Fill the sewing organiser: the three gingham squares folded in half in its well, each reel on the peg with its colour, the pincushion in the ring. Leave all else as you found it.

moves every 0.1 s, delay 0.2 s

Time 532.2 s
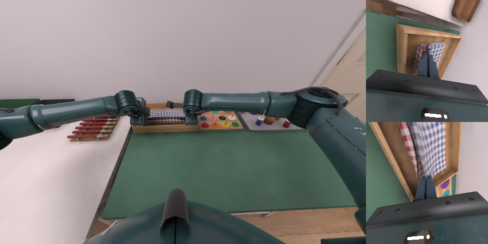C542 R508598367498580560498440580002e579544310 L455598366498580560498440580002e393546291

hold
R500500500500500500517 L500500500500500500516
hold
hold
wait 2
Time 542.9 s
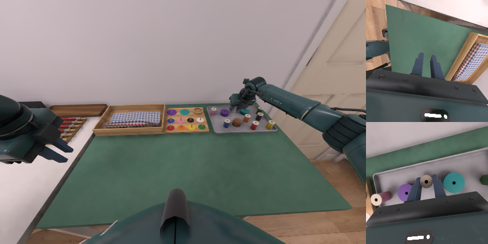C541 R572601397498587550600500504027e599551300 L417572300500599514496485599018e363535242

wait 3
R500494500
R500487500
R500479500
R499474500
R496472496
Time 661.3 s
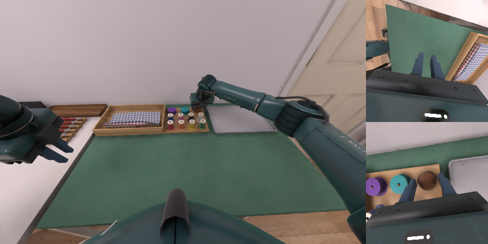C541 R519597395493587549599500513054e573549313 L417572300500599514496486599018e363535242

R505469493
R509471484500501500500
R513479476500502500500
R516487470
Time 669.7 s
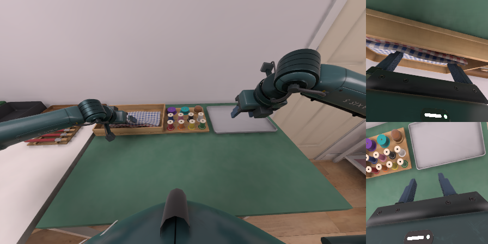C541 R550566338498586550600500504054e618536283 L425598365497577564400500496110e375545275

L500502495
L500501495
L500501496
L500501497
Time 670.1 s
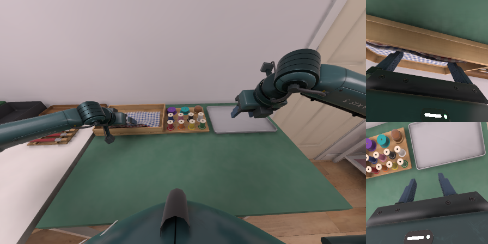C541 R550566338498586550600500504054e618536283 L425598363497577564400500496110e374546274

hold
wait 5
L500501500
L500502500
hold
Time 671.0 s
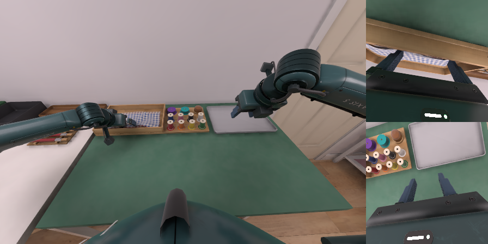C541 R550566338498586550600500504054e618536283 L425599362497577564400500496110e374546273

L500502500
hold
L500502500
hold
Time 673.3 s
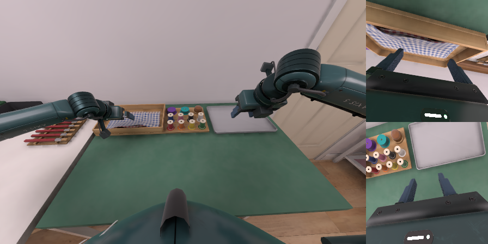C541 R550566338498586550600500504054e618536283 L425589362497577564400500496110e373542273

hold
hold
L500497495
L499494489498500500500
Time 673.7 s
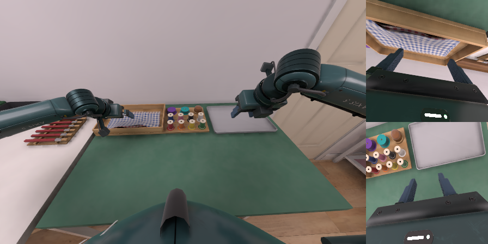C541 R550566338498586550600500504054e618536283 L425587362497577564400500496110e373541273

L498489483497499500500
L497486479497500500500
L497484475496500500500
L497483473496500500500
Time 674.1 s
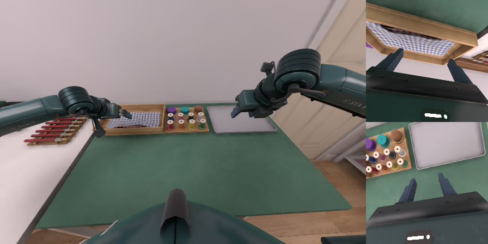C541 R550566338498586550600500504054e618536283 L424584356497579562400500496110e372540271

L497482471496500500500
L496482471495500499500
L496482472495500499500
L497483472496500500500
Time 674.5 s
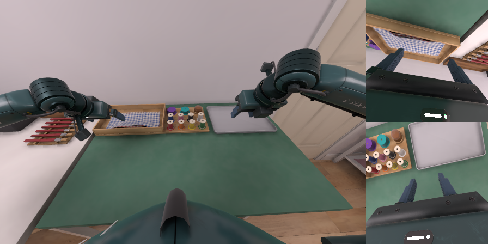C541 R550566338498586550600500504054e618536283 L423576344497582557400500496110e369537264

L497484474496500500500
L497485477496500500500
L498488482497500500500
L499492488498500500500
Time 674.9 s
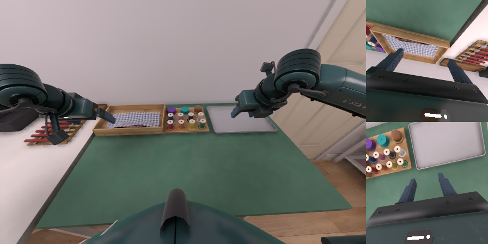C541 R550566338498586550600500504054e618536283 L421568332498585552400500496110e366535256

L499496494
hold
hold
hold
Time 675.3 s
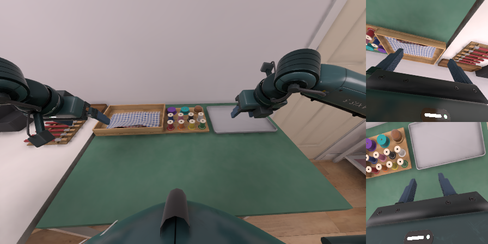C541 R550566338498586550600500504054e618536283 L421565328498586550400500496110e365534253

hold
hold
hold
hold
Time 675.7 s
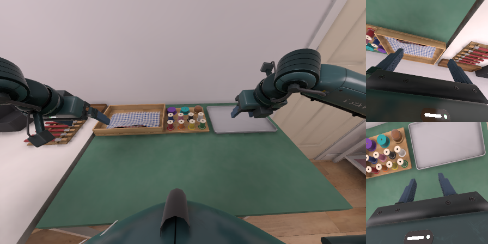C541 R550566338498586550600500504054e618536283 L421565328498587550400500496110e365534253

hold
hold
hold
hold
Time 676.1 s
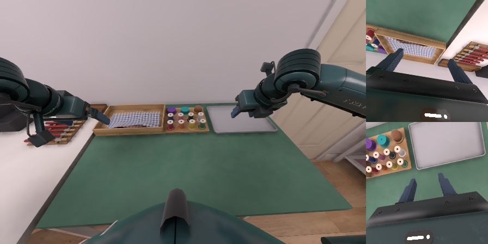C541 R550566338498586550600500504054e618536283 L421565328498587550400500496110e365534253

done
